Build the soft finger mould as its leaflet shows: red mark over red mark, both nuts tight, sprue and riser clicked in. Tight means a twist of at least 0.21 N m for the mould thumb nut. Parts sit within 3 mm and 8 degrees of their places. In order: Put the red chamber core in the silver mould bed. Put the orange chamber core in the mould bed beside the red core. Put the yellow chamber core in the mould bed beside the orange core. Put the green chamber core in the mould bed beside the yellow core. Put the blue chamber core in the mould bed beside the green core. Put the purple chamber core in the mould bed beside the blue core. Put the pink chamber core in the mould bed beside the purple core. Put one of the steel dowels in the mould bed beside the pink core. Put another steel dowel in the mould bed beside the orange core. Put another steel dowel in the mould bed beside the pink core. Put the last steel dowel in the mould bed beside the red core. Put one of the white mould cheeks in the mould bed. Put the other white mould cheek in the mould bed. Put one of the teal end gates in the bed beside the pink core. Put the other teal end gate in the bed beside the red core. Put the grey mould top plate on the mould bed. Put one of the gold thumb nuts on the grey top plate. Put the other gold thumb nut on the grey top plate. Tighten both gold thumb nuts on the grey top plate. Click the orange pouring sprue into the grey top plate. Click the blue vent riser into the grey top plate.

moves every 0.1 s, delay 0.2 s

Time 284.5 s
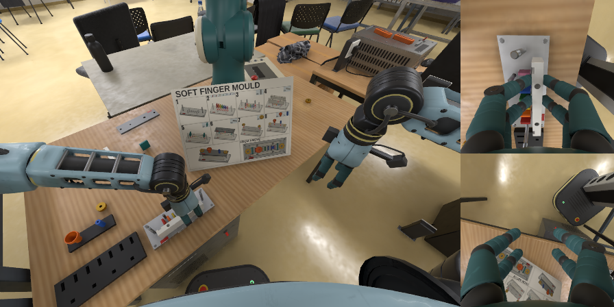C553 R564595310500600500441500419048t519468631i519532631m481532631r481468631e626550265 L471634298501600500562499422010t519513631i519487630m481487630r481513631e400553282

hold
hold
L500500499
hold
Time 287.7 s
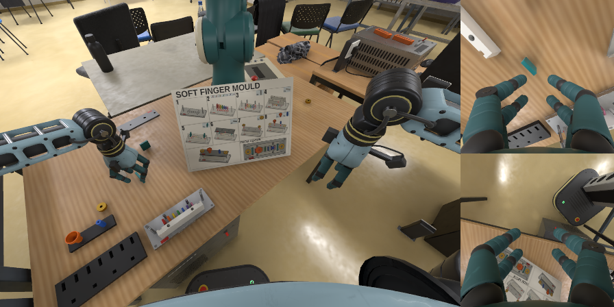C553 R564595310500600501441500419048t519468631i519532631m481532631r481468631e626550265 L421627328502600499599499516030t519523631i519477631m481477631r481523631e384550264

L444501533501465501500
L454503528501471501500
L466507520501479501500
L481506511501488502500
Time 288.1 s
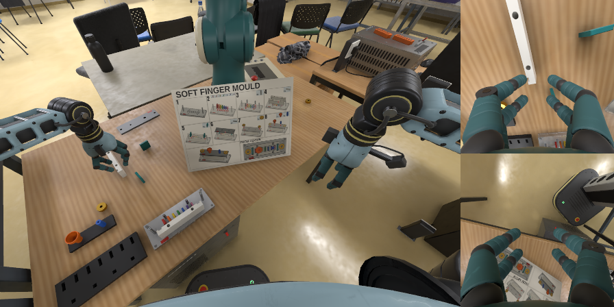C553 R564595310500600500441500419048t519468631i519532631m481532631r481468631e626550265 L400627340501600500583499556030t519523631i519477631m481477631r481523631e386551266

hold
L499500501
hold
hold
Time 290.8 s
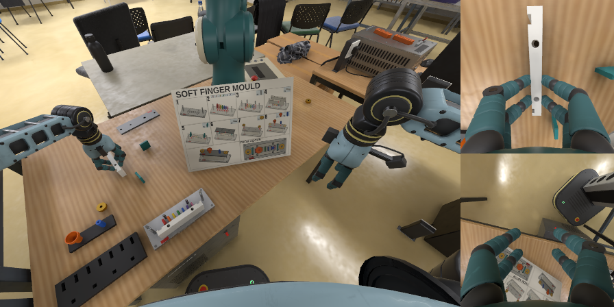C553 R564595310500600500441500419048t519468631i519532631m481532631r481468631e626550265 L394635344499600500573500568010t519511630i519485631m481486630r481512630e390556271

L540474478500476500500
L549486472499469499500
L553495469499466499500
L555498469499466499500
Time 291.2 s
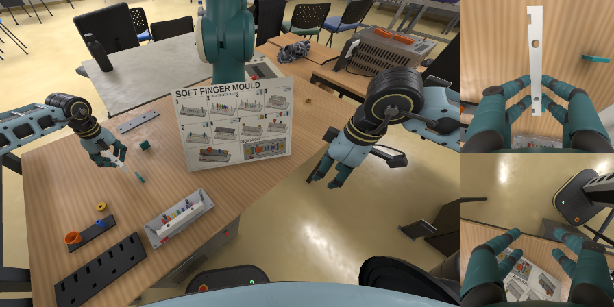C553 R564595310500600500441500419048t519468631i519532631m481532631r481468631e626550265 L404624339499600501558500581010t519511630i519485631m481486630r481512630e387550267

L556499469499466499500
L556499469499466499500
L556499469500466499500e507496510
L556499469500466499500
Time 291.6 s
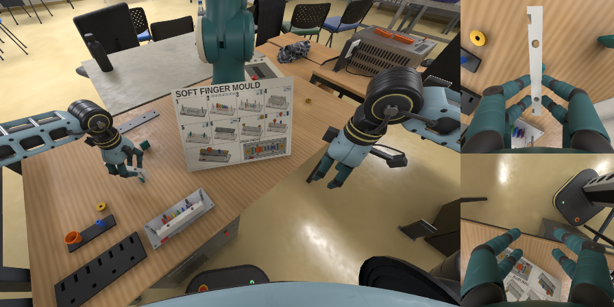C553 R564595310500600500441500419048t519468631i519532631m481532631r481468631e626550265 L423623328499600500520500598010t519511630i519485631m481486630r481512630e385548265

L556499468499466499500
L556500468499466499500
L556500468499466499500
L554500470500467499500
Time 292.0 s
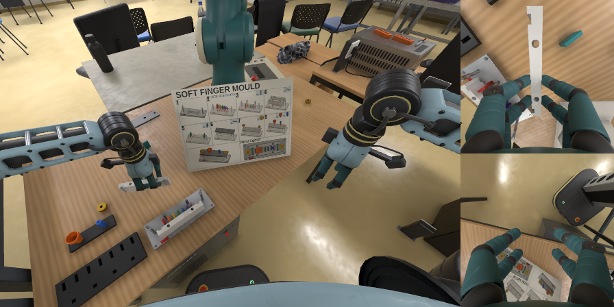C553 R564595310500600500441500419048t519468631i519532631m481532631r481468631e626550265 L443624318499600500478499598010t519511630i519485631m481486630r481512630e387548268

L544503475499473499500e519500521
L531506481499480499500t500482491e517501517
L517506489e510501510
L507503494500495499500e505503504
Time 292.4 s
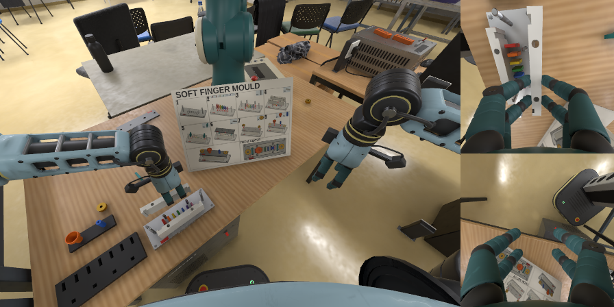C553 R564595310500600500441500419048t519468631i519532631m481532631r481468631e626550265 L461624308499600500443500582010t519511630i519485631m481486630r481512630e394549276

hold
L500500499500500500500
hold
hold
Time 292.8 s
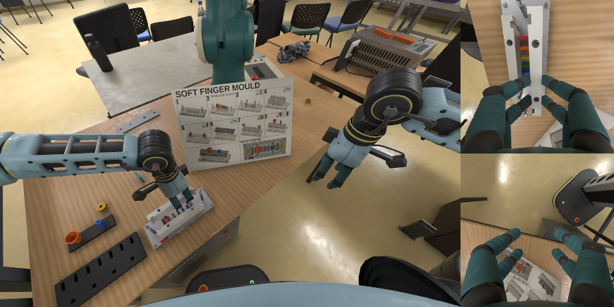C553 R564595310500600500441500419048t519468631i519532631m481532631r481468631e626550265 L464625306500600500438500578010t519511630i519486631m481486630r481512630e396548278

L499500499500501500500
L498500499500502501500
hold
hold
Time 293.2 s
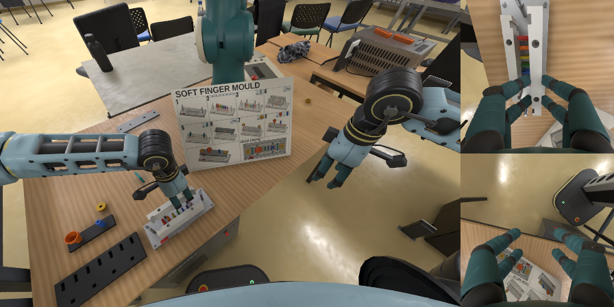C553 R564595310500600500441500419048t519468631i519532631m481532631r481468631e626550265 L464625306500600500439500579010t519511630i519486631m481486630r481512630e396548278

hold
L499500500
L499503500500501500500
L499505499
L499506499
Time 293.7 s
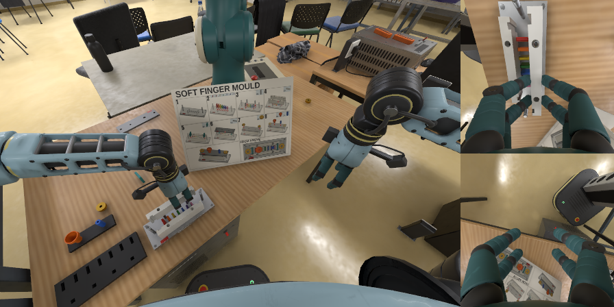C553 R564595310500600500441500419048t519468631i519532631m481532631r481468631e626550265 L463626307499600500440500580010t519511630i519486631m481486630r481512630e396548279

L499506499
L500506499
L499499499
L499499499
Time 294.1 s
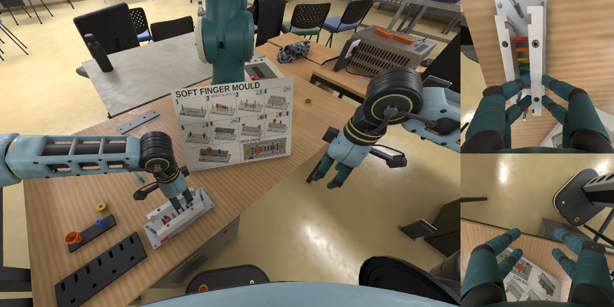C553 R564595310500600500441500419048t519468631i519532631m481532631r481468631e626550265 L463627307499600500440500580009t519511630i519486630m481486630r481512630e396549279

hold
hold
hold
hold
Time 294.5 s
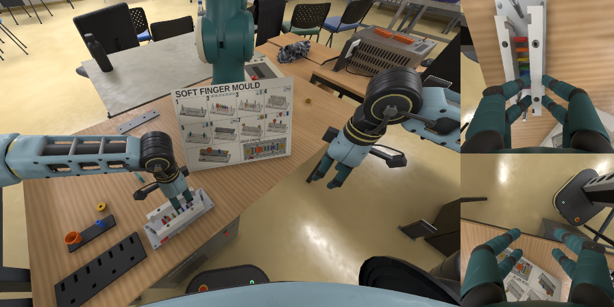C553 R564595310500600500441500419048t519468631i519532631m481532631r481468631e626550265 L463627307499600499440500580009t519511630i519486630m481486630r481512630e397549279

hold
L499496499
L499493499
L500493499
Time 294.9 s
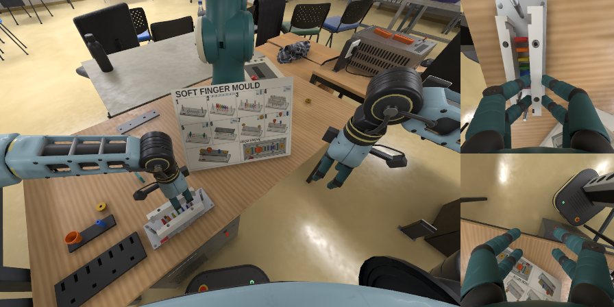C553 R564595310500600500441500419048t519468631i519532631m481532631r481468631e626550265 L463627307499600499440500580009t519511630i519486630m481486630r481512630e397549279

hold
hold
hold
L499500499
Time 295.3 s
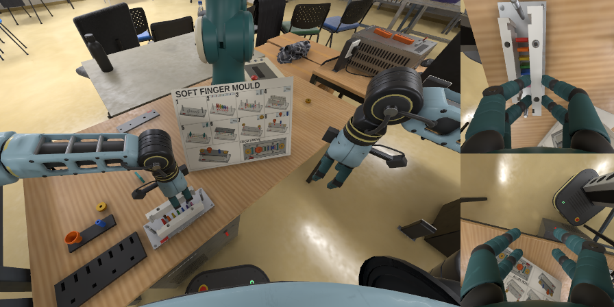C553 R564595310500600500441500419048t519468631i519532631m481532631r481468631e626550265 L463625307499600499440500580009t519511630i519486630m481486630r481512630e396549278

L499502499
L500504498
L500505499500499500500
L500506499
L500506499
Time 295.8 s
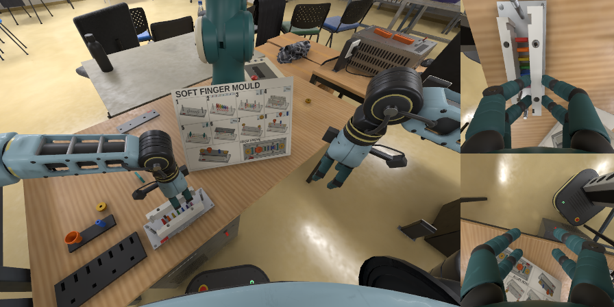C553 R564595310500600500441500419048t519468631i519532631m481532631r481468631e626550265 L463626307499600499440500580009t519511630i519486630m481486630r481512630e396549278

L500506499
L499506499
L499506499
L499506499
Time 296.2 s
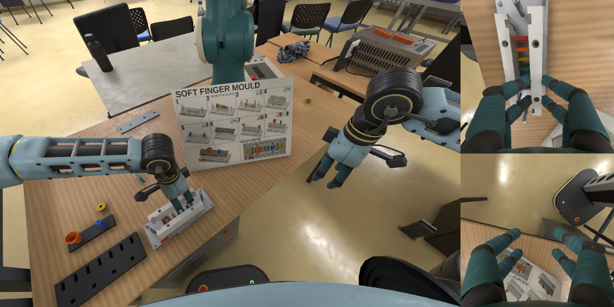C553 R564595310500600500441500419048t519468631i519532631m481532631r481468631e626550265 L463629307499600499440500580009t519511630i519486630m481486630r481512630e397550279

L500506499
L500506499t500483492i500530482m500529483
L500506499
L500506499
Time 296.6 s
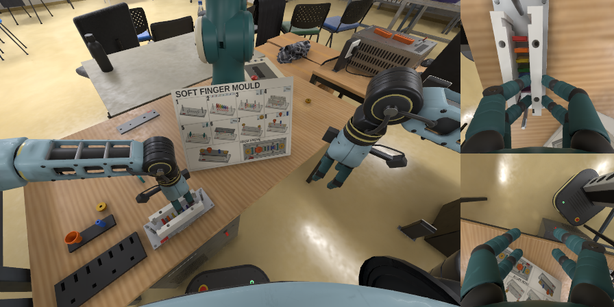C553 R564595310500600500441500419048t519468631i519532631m481532631r481468631e626550265 L463631306499600499440500580009t519511630i519486630m481486630r481512630e397551279

L499505499
L499504499
hold
hold
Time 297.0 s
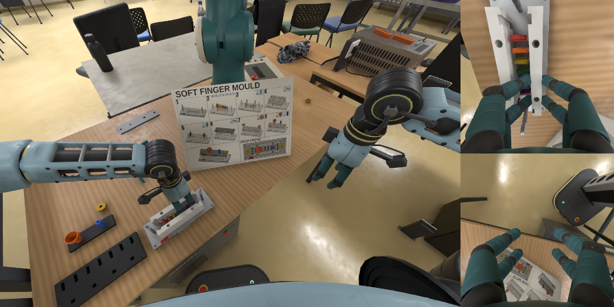C553 R564595310500600500441500419048t519468631i519532631m481532631r481468631e626550265 L463633307499600499440500580009t519511630i519486630m481486630r481512630e397552279

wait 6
Lt500488495i500522489m500522489r500480490
Lt500496499i500507498m500507498r500494498
Lt500501500i500499500m500499500r500501500
Lt500503500i500496500m500496500r500503500
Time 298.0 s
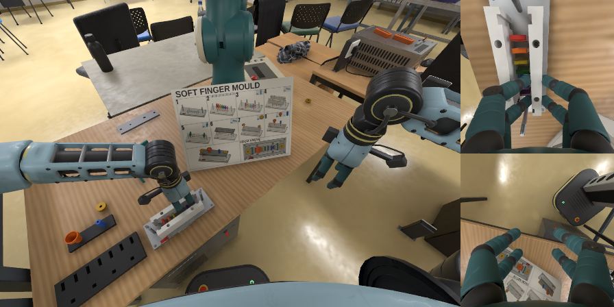C553 R564595310500600500441500419048t519468631i519532631m481532631r481468631e626550265 L463634307499600499439500580010t519512630i519486630m481486630r481513630e397553279

Lt500506500i500495500m500495500r500505500
Lt500508500i500493500m500492500r500507500
Li500496500m500495500
L500499499
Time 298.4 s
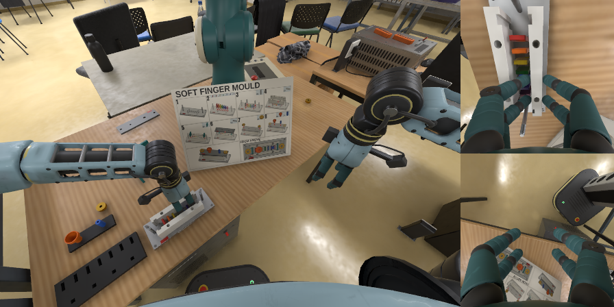C553 R564595310500600500441500419048t519468631i519532631m481532631r481468631e626550265 L463634307499600499440500580019t519517631i519481631m481482630r481517631e397553279

hold
hold
L499498499
L498489500
L495480502t500507500i500493500m500493500r500507500
